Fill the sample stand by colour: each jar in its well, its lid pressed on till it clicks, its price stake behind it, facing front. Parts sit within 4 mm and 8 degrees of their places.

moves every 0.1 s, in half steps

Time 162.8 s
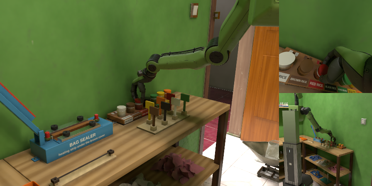C518 R498613573500600500443500582037t515519625i524571626m506572626r489543555e575544521

R500510498t500498500i500502500m500502500
Rt500497500i500504500m500503500
Rt500496500i500504500m500504500
R500500500t500498500i500505500m500504500r500499502
Ri500503500r501498506
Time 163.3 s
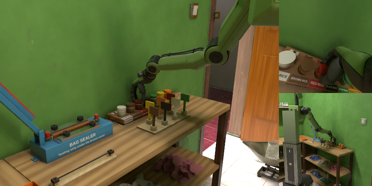C518 R498613573500600500442500582046t514515625i524576626m506576626r489543556e575544520

R500496500r501497507
R500482498500502500500t501501500r500498506
R505474493r500499505
R516480480r500500503
R523492472500498500500
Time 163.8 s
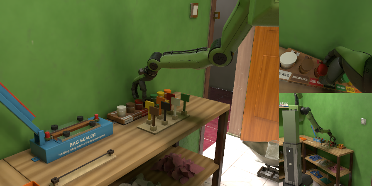C518 R500610570500600500443500582046t515516625i524578626m506578626r490540565e579545520

R521506475500496500500
R513516482500496500500r500500501
R506522491500496500500
R503526496500496500500
R503538496498496498500
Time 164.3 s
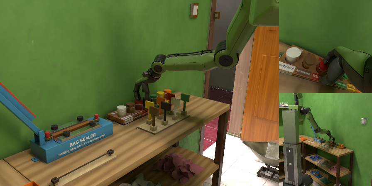C518 R502611568498600502440498580046t515516625i524577625m506577624r490540566e583547519

R505544495
R505544495m501501501
R505542493495500493500
Rm501503502
Ri500502501
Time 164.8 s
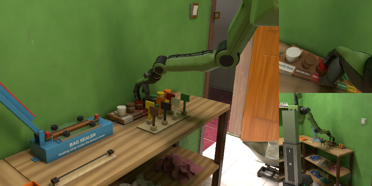C518 R502612569496600503439496579044t515516625i524576625m506575624r490540566e583547519

R505534493m501504502
R505516493493504491500m501504503
R509494493495506493500t500506500i500495501m501497502
R522470500502502502500i500489500m500490501
R544448502510496512500t500506500i500494500m499493500
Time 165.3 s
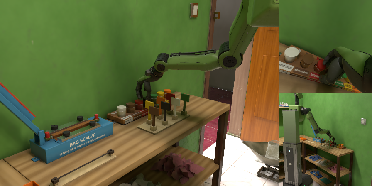C518 R505607569496600504440494580034t515521625i524570626m507571626r490540566e588547520

R571438498517488521500t500505500i500495500m500494499
R590442495516482525500t500505500
R594456496512476526500t500504499i499496499m500496499r500500499
R587470499504468523500t500502500i500499500m500499500r500501500
R576482497499464518500
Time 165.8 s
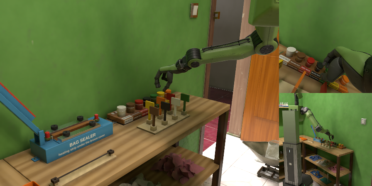C518 R527595569473596511429473565025t516527624i524566625m506566625r490540566e624535532

R563490497494464513500i500501500
R558494496492462509500
R555496497491462507500r500499500
R553496499491462507500
R551496501491462507500
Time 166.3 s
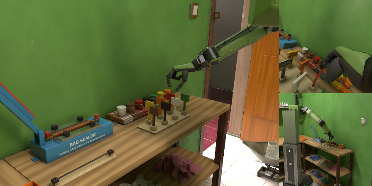C518 R541593568465593493413470539025t515526625i523567625m507567625r490540566e635514544

R553496501490462508500
R557494500492464511500
R563494499494464513500
R568492496495466515500
R577492491497466520500
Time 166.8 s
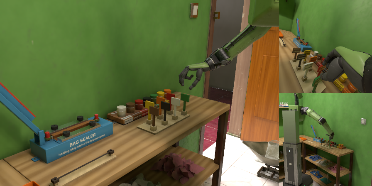C518 R557592567460588476408461512025t515527625i523567625m507567625r490540566e636507547

R584492484498468522500
R595490480500470524500
R601484477500472524500
R604480475502474525500
R598478474502480525500
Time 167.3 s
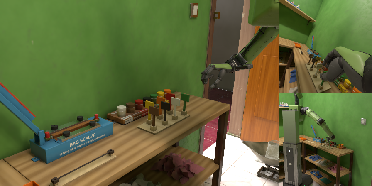C518 R583588561449579466419442489025t515527625i523567625m507567625r490540566e641509543

R579482479501486520500
R552486483500492514500
R522492490501494506500
R505496495500498502500
hold
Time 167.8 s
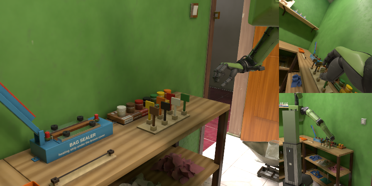C518 R592586558444574463425435484025t515527625i523567625m507567625r490540566e643511541

hold
hold
R500500500
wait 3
B500500504
B500500513
B500500527
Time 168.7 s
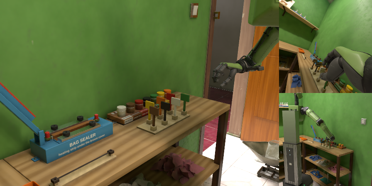C518 R590586558444574462425435483025t515527625i523567625m507567625r490540566e642511541

R496498499 B500500540
B500500551
B500500559
R498500498 B500500567
B500500573
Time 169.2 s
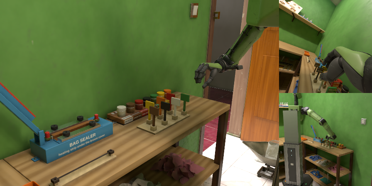C518 R567586553453574452430435470025t515527625i523567625m507567625r490540566e621511547

B500500578
B500500579
R498498498 B500500579
B500500576
B500500571
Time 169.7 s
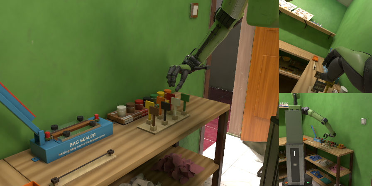C518 R537586540467574441440435452025t515527625i523567625m507567625r490540566e588511547

R502500500 B500500564
B500500555
B500500545
B500500534
R502500500 B500500522
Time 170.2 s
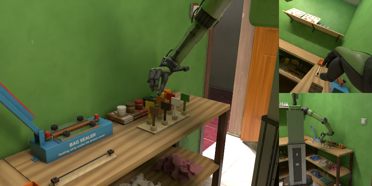C518 R517586524479574436451436441025t515527625i523567625m507567625r490540566e567511542

R502500502
R504500503
hold
hold
hold
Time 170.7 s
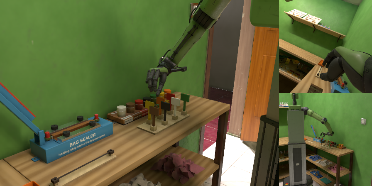C518 R515586522481574436453435440025t515527625i523567625m507567625r490540566e566511541

hold
R500516498505506497500
R500532498509512495500
R501546496514516492500
R497552495516518491500
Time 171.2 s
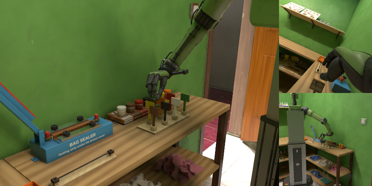C518 R515592522479578441446441440025t515527625i523567625m507567625r490540566e568512541

R499550496516518493500
R499544496513516494500
R501536496511514496500
R500528498507510495500t500506500i500496500m500495500
R500520500505508497500
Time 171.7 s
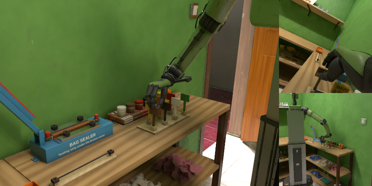C518 R515602521477585452436450442025t515527625i523567625m507567625r490540566e572515539

R500514500504506499500t499506500i500495500m500494500
R500508498t499506500i500495500m500494500
Rt500506500i500495500m500494500
R500500500t500506500i500495500m500494500
Rt500502499i500499500m500499499
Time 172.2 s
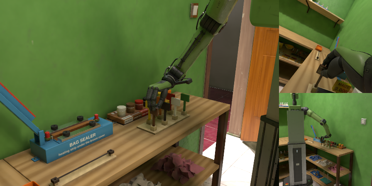C518 R515605521476586455433452443008t515536625i524559626m507557626r490540566e573516538

Rt500506498i500498499m499497498r500500499
Rt501508497i499497499r500500497
Rm500496499
Rr500500497
R500494500498498502500i500496498m500496498r500500497
